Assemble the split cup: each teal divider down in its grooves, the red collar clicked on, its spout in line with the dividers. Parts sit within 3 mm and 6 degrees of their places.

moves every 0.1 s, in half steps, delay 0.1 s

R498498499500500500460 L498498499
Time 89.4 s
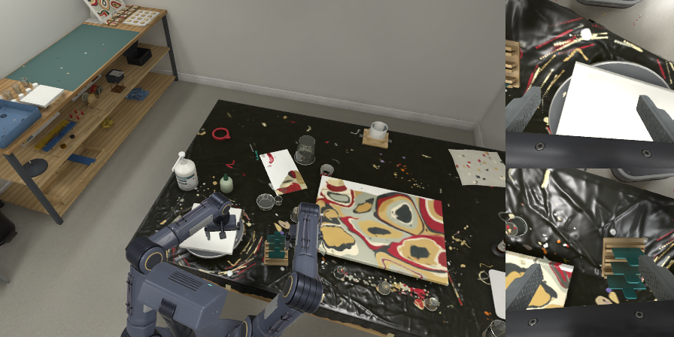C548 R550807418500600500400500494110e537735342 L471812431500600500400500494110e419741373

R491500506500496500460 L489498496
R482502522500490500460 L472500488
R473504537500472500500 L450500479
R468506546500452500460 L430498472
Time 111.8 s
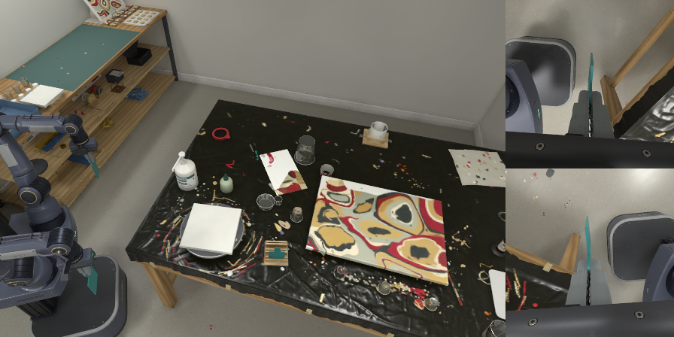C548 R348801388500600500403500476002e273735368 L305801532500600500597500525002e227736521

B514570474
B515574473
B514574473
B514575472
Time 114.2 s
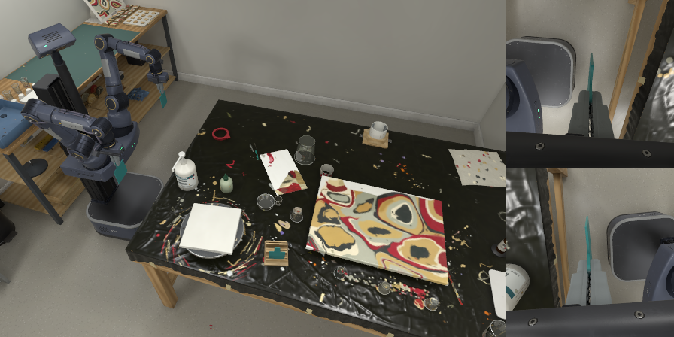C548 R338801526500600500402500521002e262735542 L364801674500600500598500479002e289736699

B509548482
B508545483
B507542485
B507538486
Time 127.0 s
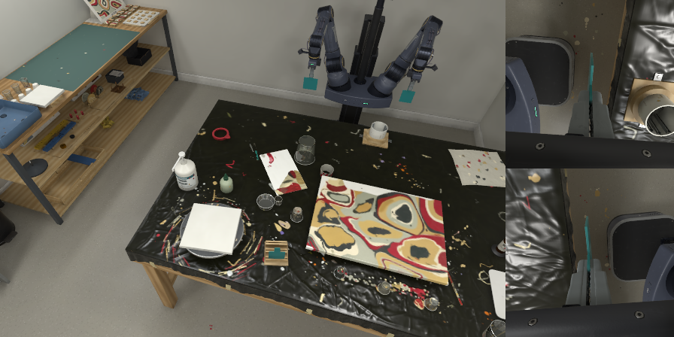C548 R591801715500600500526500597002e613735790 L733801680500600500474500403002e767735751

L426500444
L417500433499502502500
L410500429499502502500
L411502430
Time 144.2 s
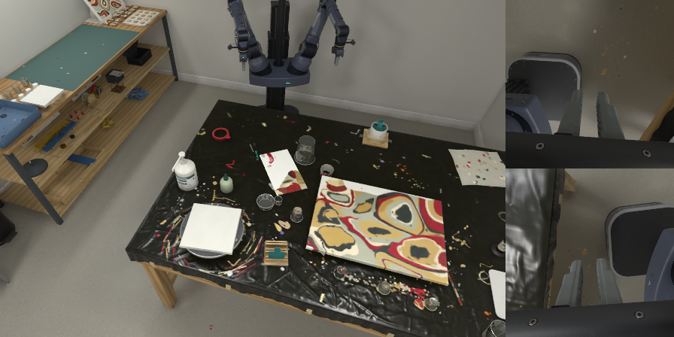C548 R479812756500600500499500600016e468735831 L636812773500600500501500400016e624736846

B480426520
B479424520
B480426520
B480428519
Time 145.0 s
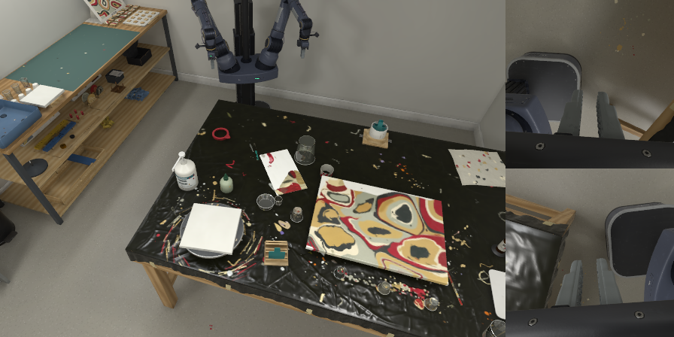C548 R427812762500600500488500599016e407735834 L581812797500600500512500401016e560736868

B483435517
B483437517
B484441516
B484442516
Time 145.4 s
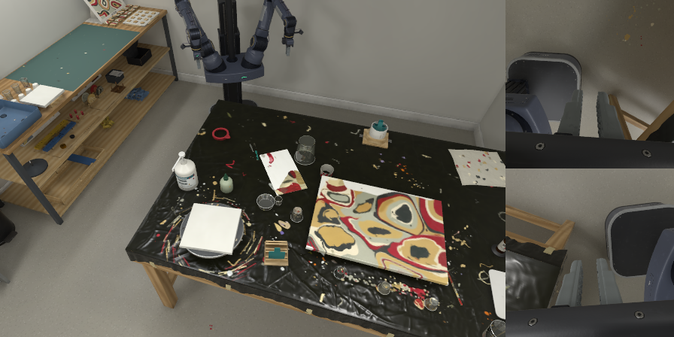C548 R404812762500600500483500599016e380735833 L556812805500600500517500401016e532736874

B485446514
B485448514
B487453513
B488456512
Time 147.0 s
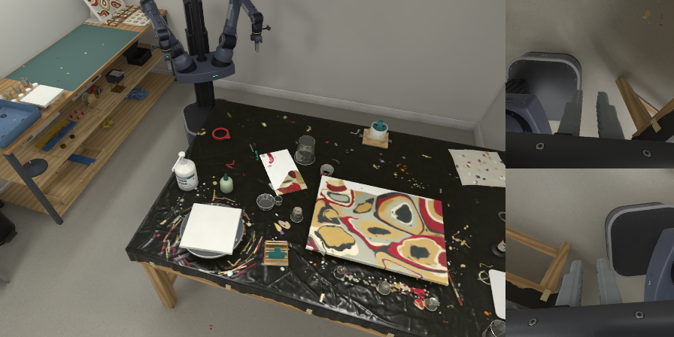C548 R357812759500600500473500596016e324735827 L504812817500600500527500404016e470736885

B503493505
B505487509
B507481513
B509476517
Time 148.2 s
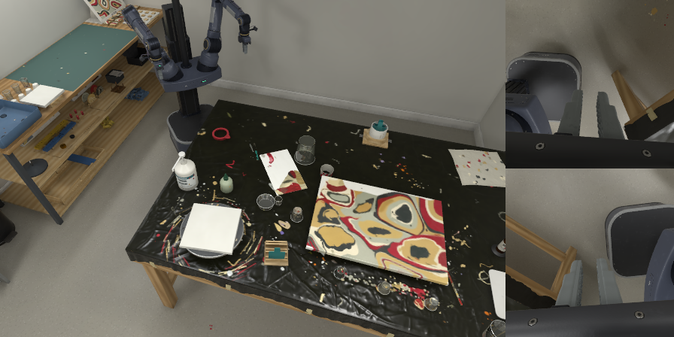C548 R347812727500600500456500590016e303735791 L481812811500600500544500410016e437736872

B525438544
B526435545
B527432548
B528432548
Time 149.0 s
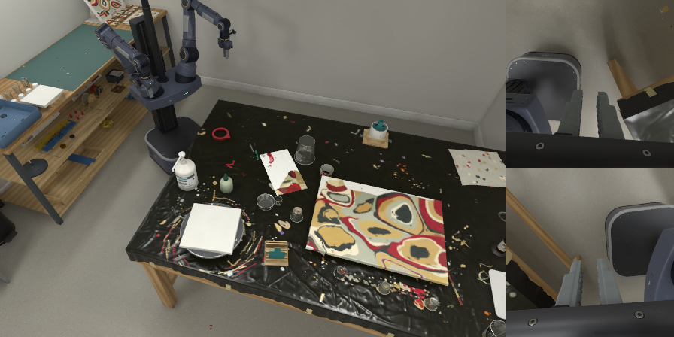C548 R342812676500600500433500575016e282735727 L448812793500600500567500426016e390736841

B529430550
B528431549
B527432548
B527433547
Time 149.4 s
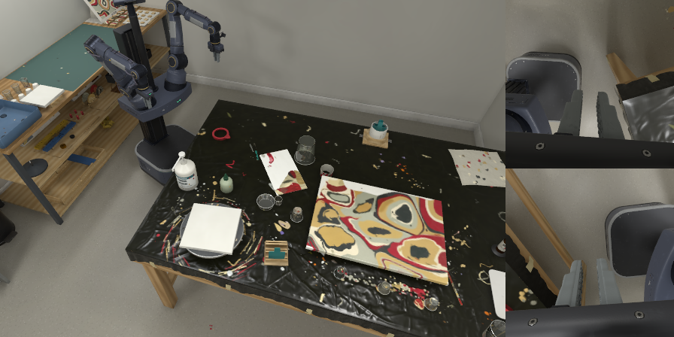C548 R345812649500600500423500564016e279735690 L434812780500600500577500436016e369736819

B526436545
B525439543
B524441542
B521446538
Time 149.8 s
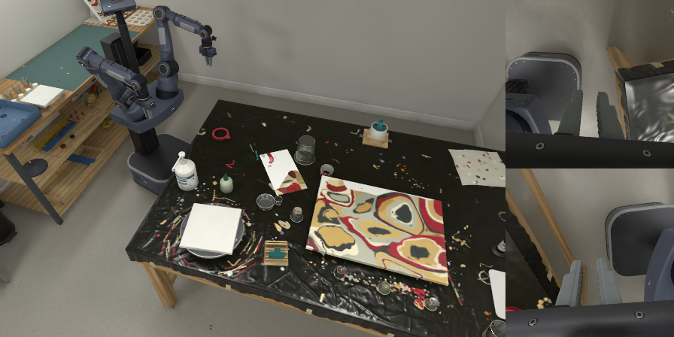C548 R351812625500600500415500553016e280735657 L422812767500600500585500447016e352736796

B520449536
B518453533
B517457531
B515462526
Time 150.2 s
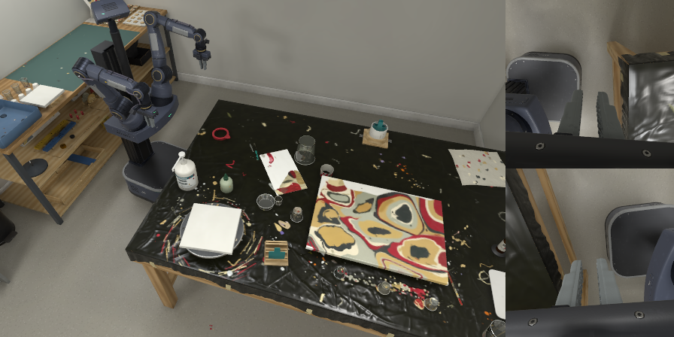C548 R358812607500600500410500544016e285735630 L414812755500600500590500456016e341736776

B513466524
B510472519
B508478516
B507482512
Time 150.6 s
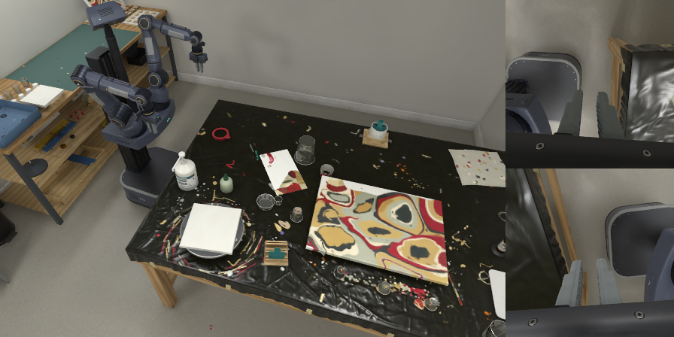C548 R364812596500600500408500539016e289735613 L410812748500600500592500462016e335736763

B505488509
B502494504
hold
hold
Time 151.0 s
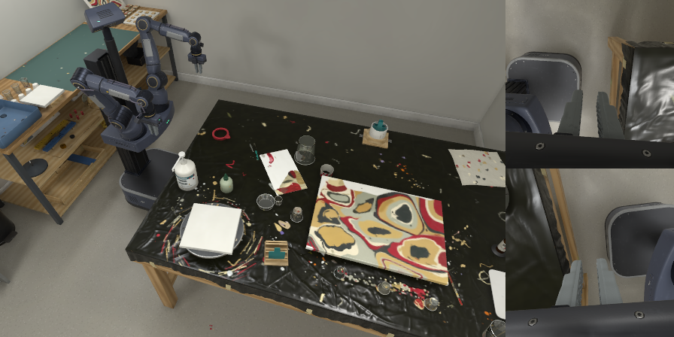C548 R366812593500600500407500536016e291735607 L408812745500600500593500464016e333736758

hold
hold
hold
B500499500
B499496501
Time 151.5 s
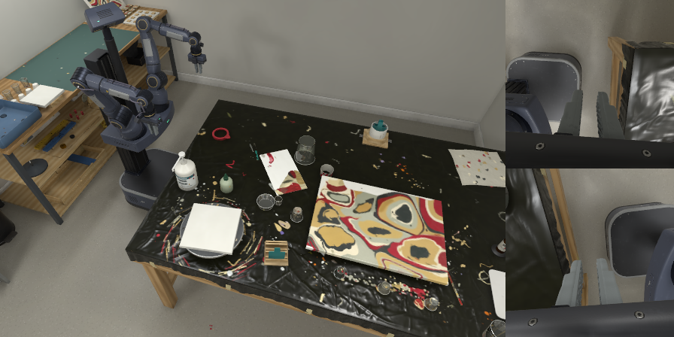C548 R366812593500600500407500537016e291735607 L408812745500600500593500464016e333736758

B498492503
B498488504
B497483505
B496479507
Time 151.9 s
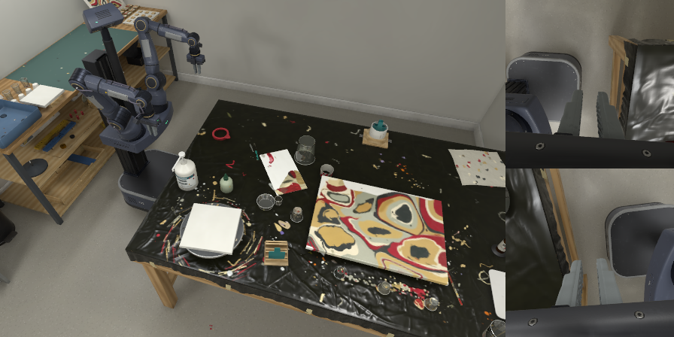C548 R365812590500600500407500536016e290735604 L406812743500600500593500464016e331736756

B495475508
B494472509
B493467510
B493464512
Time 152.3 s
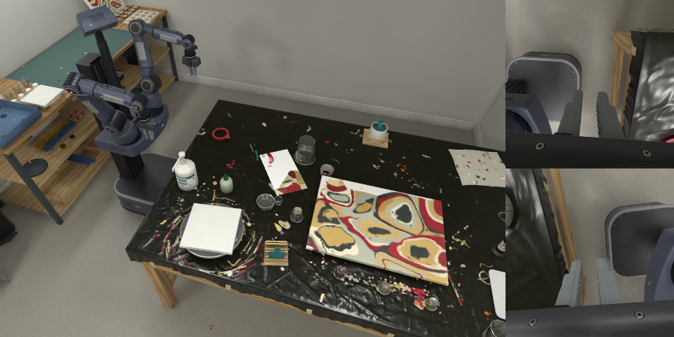C548 R361812582500600500406500533016e286735595 L399812736500600500594500467016e324736747

B493460513
B492457514
B491453515
B490451516
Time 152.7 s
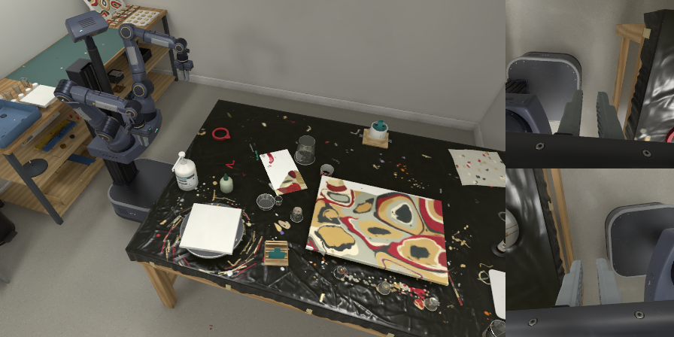C548 R356812569500600500405500530016e281735580 L388812724500600500596500470016e314736733

B490448517
B490444518
B489441518
B488439519
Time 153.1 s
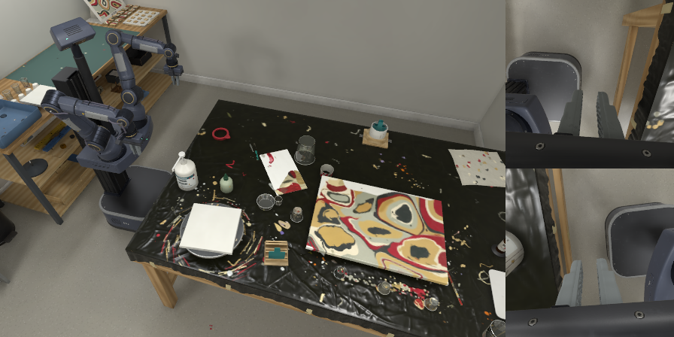C548 R351812552500600500403500525016e275735559 L374812708500600500597500475016e300736714

B488437520
B488434522
B487430523
B487429523
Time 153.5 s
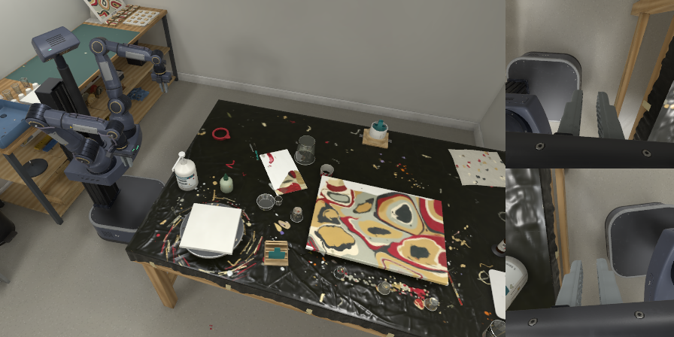C548 R345812530500600500402500519016e270735534 L359812688500600500598500481016e285736690

B487428523
B487426523
B486426524
B486426524
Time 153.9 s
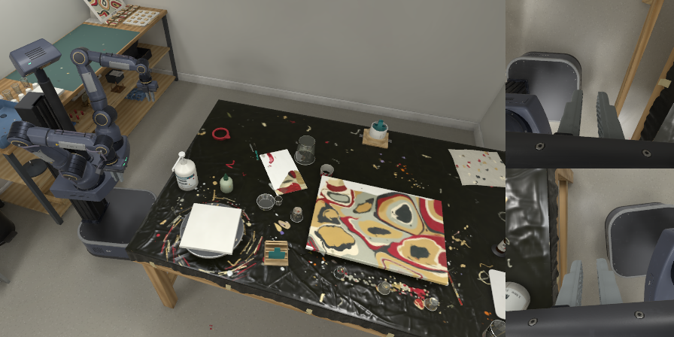C548 R340812506500600500401500512016e265735505 L344812664500600500599500488016e270736661

B486425524
B487424524
B487423525
B486422525
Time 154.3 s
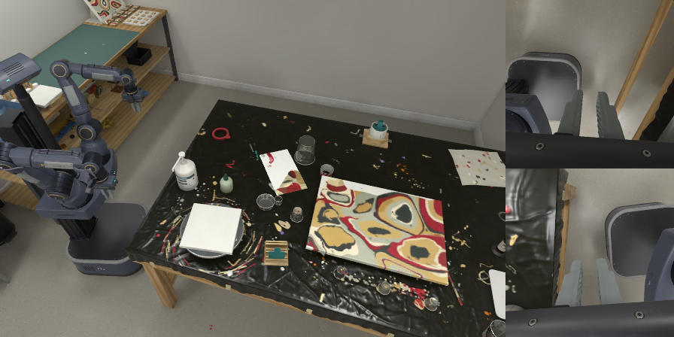C548 R337812480500600500400500505016e262735474 L329812638500600500600500495016e255736630

B485423524
B485422525
B486423525
B486423525
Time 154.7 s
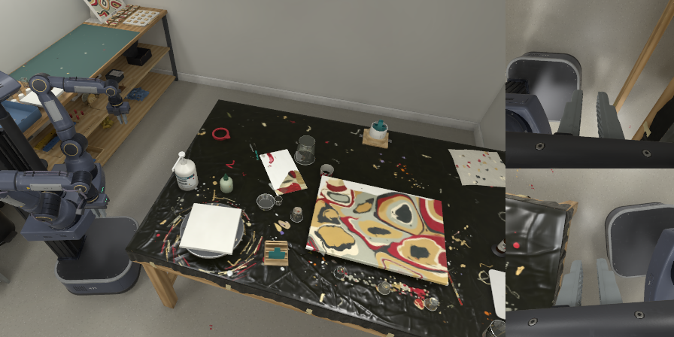C548 R336812454500600500400500498016e261735442 L316812611500600500600500502016e243736598

B487426523
B487427523
B487428523
B487429523
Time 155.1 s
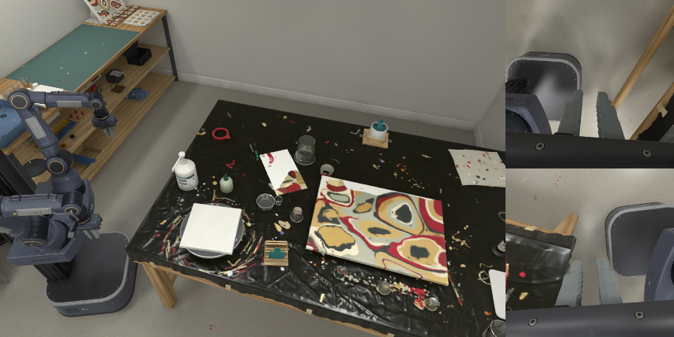C548 R336812428500600500400500491016e263735411 L306812584500600500600500509016e234736565

B487432522
B488434522
B488437520
B489438520
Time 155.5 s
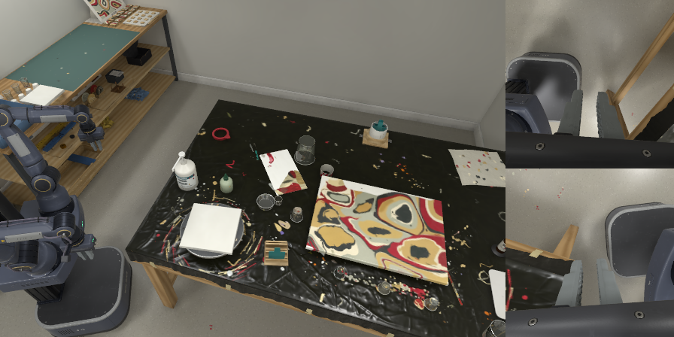C548 R338812405500600500401500484016e266735383 L298812558500600500599500516016e227736535

B489440519
B490444518
B490447517
B490449517
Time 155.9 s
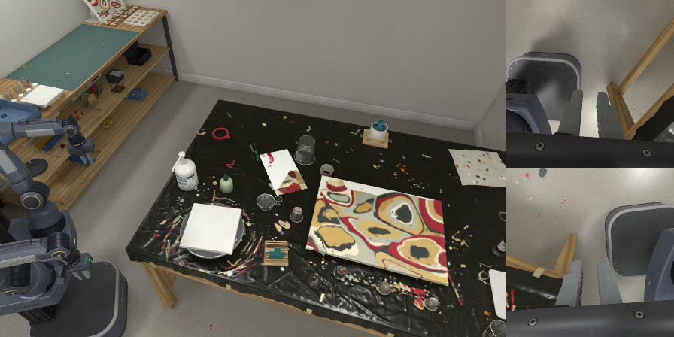C548 R341812386500600500402500479016e271735359 L293812536500600500598500521016e224736508

B490453515
B491457513
B492459513
B493463512
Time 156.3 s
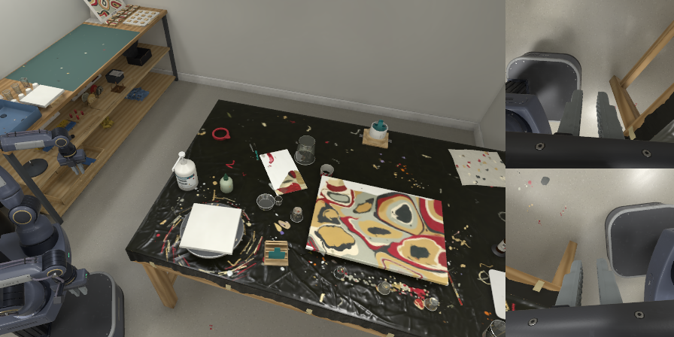C548 R344812370500600500403500475016e275735340 L289812518500600500597500525016e221736487

B494468511
B495472509
B495475508
B496479507
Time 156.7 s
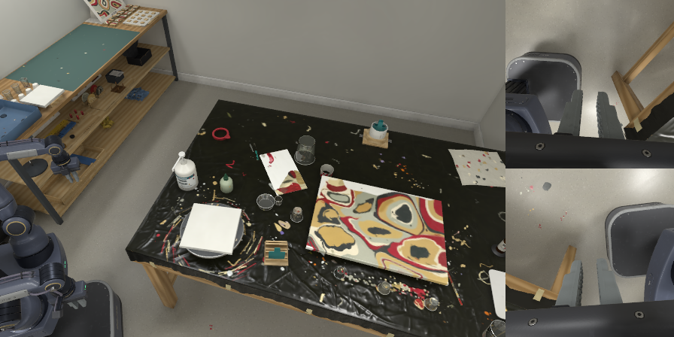C548 R347812360500600500404500472016e279735326 L287812506500600500596500528016e220736472

B497483505
B498487504
B498491503
hold
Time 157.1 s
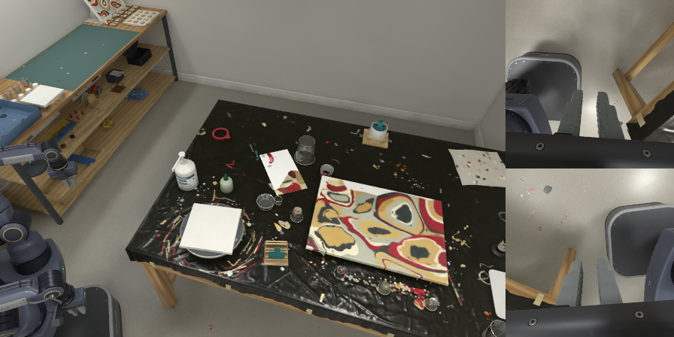C548 R348812354500600500404500471016e281735319 L287812500500600500596500530016e220736464

B500497502
B504494507
B508487515
B512480523
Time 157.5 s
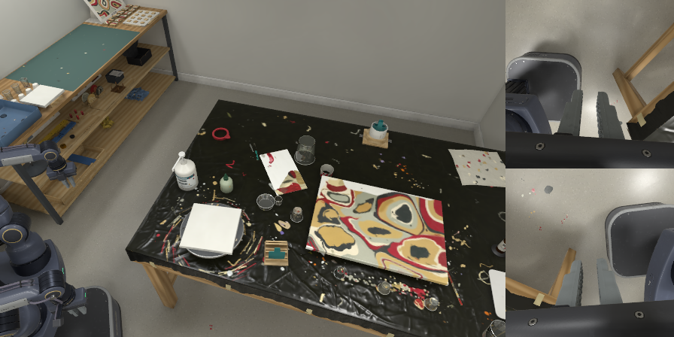C548 R350812354500600500405500469016e283735318 L286812499500600500595500531016e220736462

B515472530
B519466537
B523461544
B526457549
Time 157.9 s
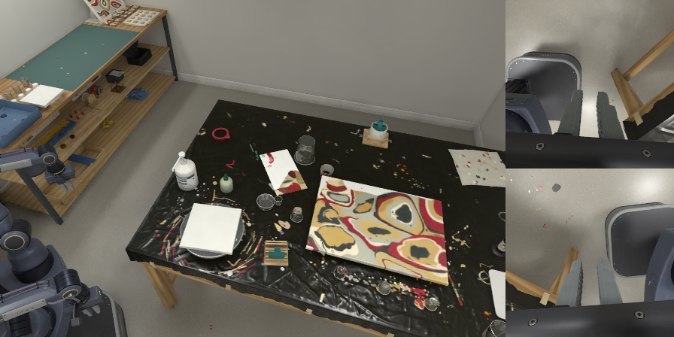C548 R364812355500600500408500460016e298735313 L286812493500600500592500540016e224736451

B529452554
B532447560
B534445563
B536442566
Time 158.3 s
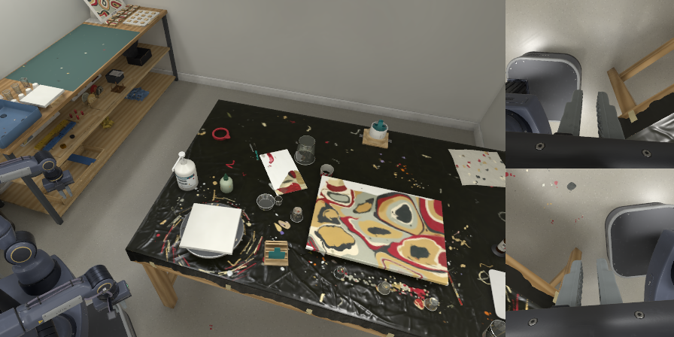C548 R387812359500600500416500446016e328735307 L288812483500600500584500554016e233736432

B538440569
B538438570
B540436573
B539438571
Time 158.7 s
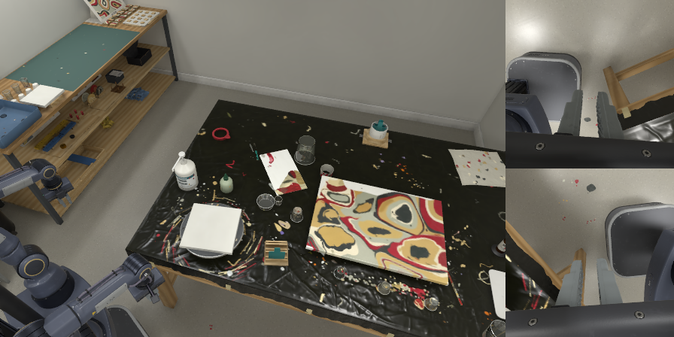C548 R415812370500600500429500430016e366735307 L293812471500600500571500570016e248736411

B540438572
B538439570
B537440568
B534444563
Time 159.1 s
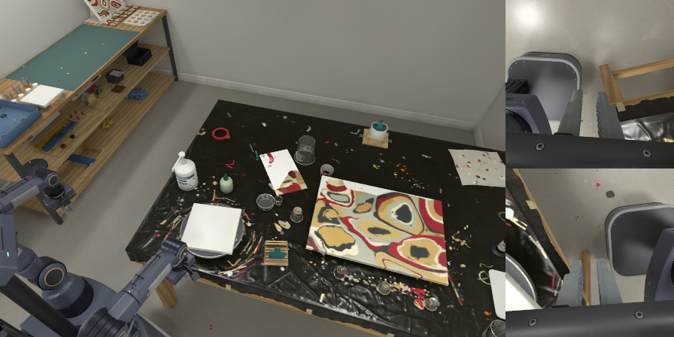C548 R440812387500600500445500417016e406735316 L300812461500600500555500583016e269736392

B533446561
B529452555
B527456550
B523461544
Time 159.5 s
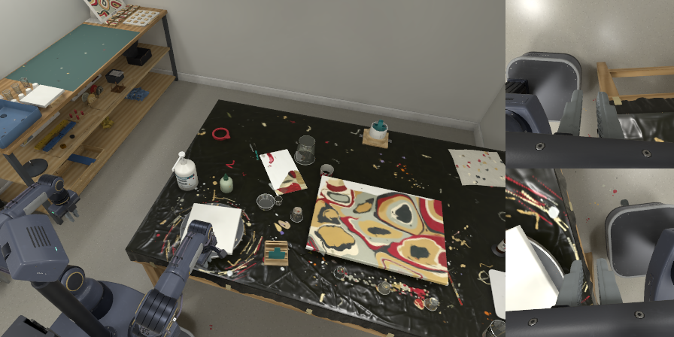C548 R458812404500600500460500408016e438735329 L308812453500600500540500592016e290736380

B520465539
B516472531
B512479523
B509485517
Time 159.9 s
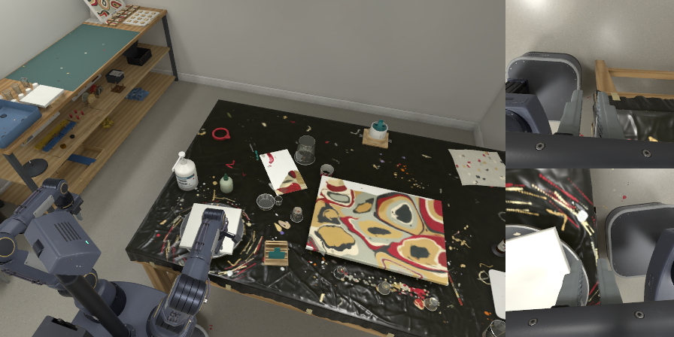C548 R468812417500600500470500405016e457735340 L313812449500600500530500595016e303736374

B505492509
hold
hold
hold
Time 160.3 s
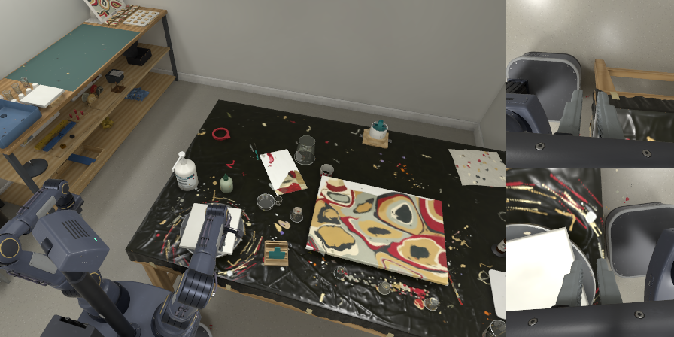C548 R469812420500600500472500404016e462735344 L314812449500600500528500596016e308736373

hold
hold
R518500501
R538500507500498500500
R564498513500494500500
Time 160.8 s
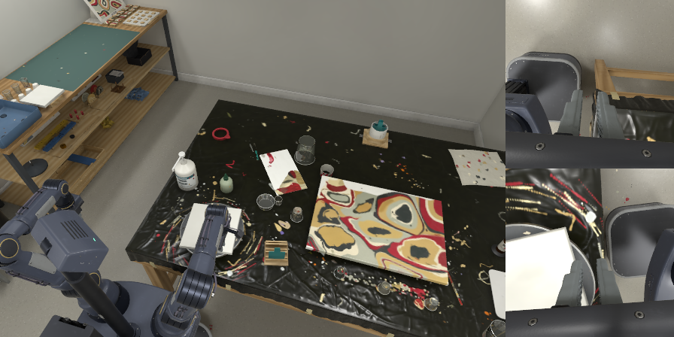C548 R470812420500600500472500404016e462735344 L313812449500600500528500596016e308736373

R586498517500490500500
R605500519500488500500
R618500522501486498500
R622502522501484498500
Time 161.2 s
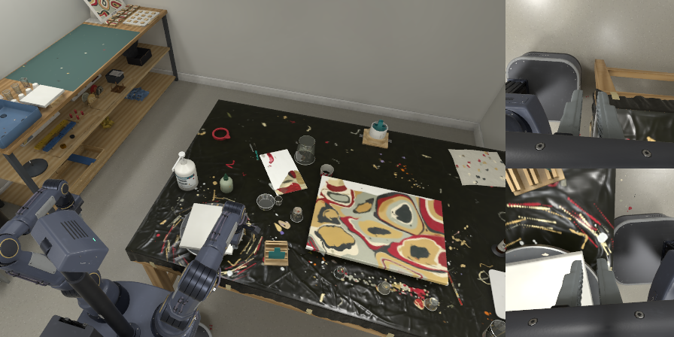C548 R487812423499600500478500402016e464735351 L313812449500600500528500596016e308736373

R622506522501484498500
R619518523500484500500
R616530521500484500500
R593548516501486498500
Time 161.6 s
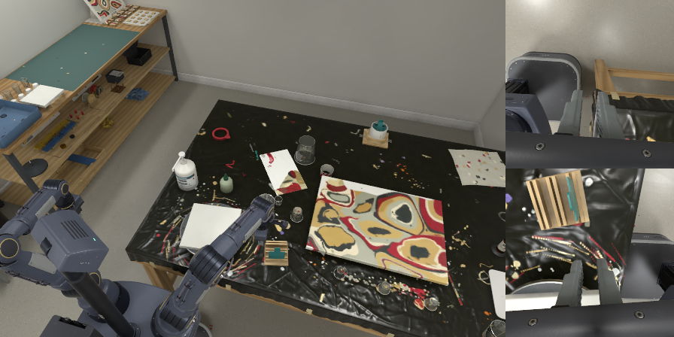C548 R513814428499600500489500401016e470738365 L314812449500600500528500596016e308736373

R565558512501490498500
R535554507
R512538503
R501520498
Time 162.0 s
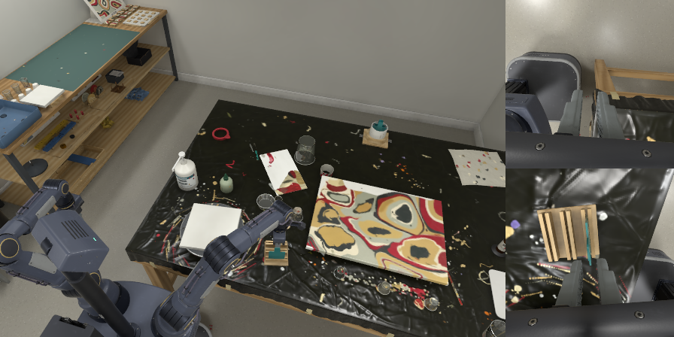C548 R528825431499600499497499400016e478744375 L314812449500600500528500596016e308736373

hold
hold
R498498499
hold
hold
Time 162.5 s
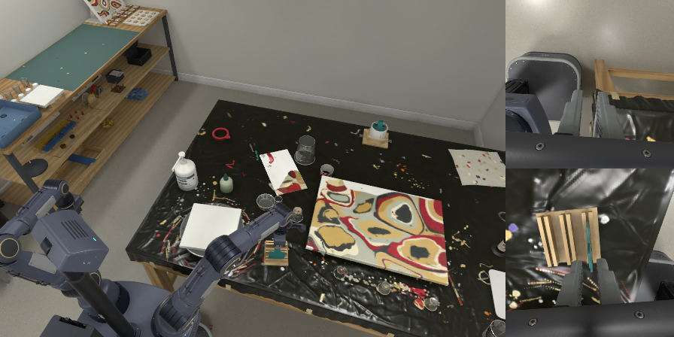C548 R528828431500600500496500400016e479744376 L314812449500600500528500596016e308736373

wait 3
R497510498
R495524497
R495538497
R497542498
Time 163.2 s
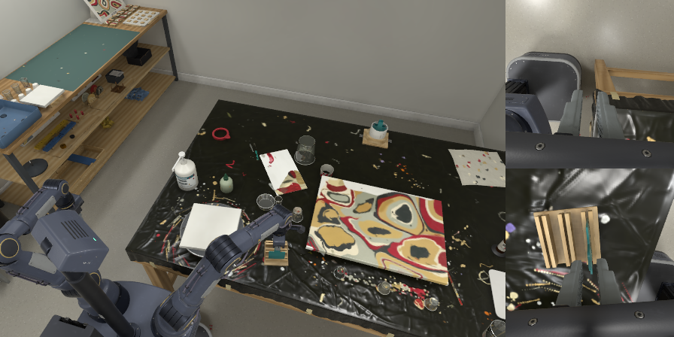C548 R528831431500600500496500400016e479744376 L314812449500600500528500596016e308736373

R498538499
R499528497501498498500
R499514497
hold
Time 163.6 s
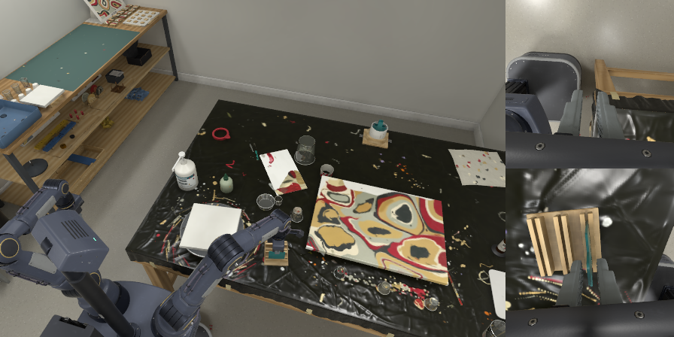C548 R527839431500600500497500400016e481746378 L314812449500600500528500596016e308736373

hold
R498498499500500500484
hold
hold
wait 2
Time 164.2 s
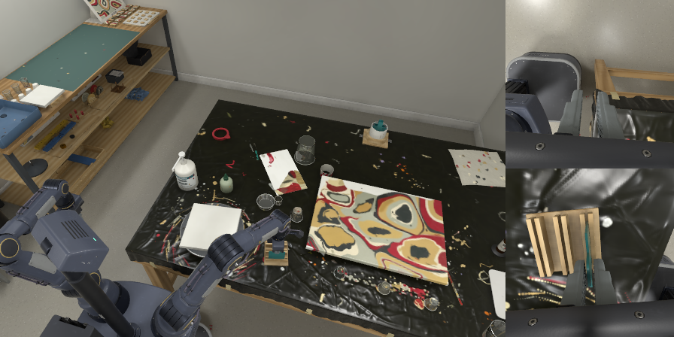C548 R527839431500600500497500400003e481746378 L314812449500600500528500596016e308736373

hold
R501494498
R501476498
R498452499
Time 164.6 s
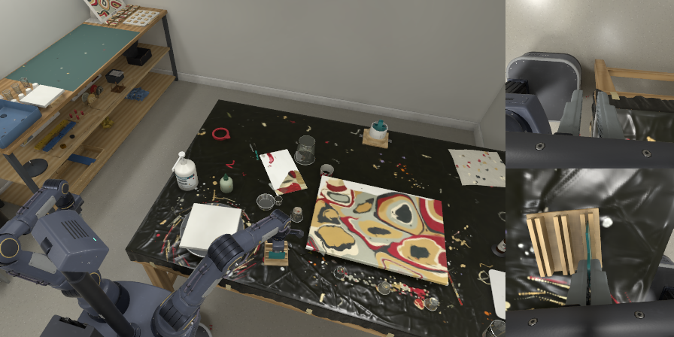C548 R528838431500600500497500400002e481746378 L314812449500600500528500596016e308736373

R494422499
R489402496500502500500
R472390492500506500500
R451386489500510500500
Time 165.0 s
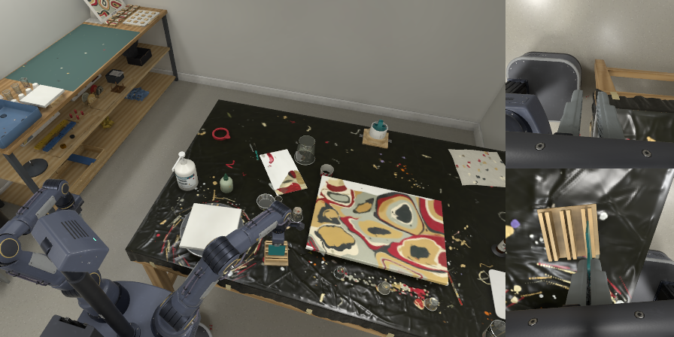C548 R526821431501600500496500400002e477743374 L314812449500600500528500596016e308736373

R423402481500514500500
R400424477499516502500
R386454473499516502500
R377474472499516502500
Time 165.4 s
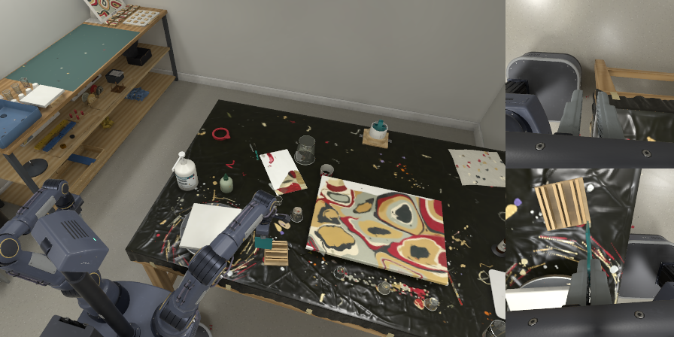C548 R509803427501600500486500401002e469737362 L314812449500600500528500596016e308736373

R375490471499516502500
R375498471501516503500
R386500473502512501500
R401500478500508500500
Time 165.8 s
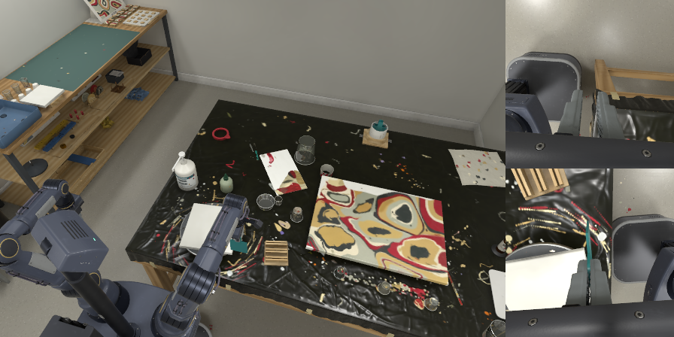C548 R483801421500600500475500403002e463735348 L314812449500600500528500596016e308736373

R428502484499504502500
R452502490499502502500
R475500494
hold
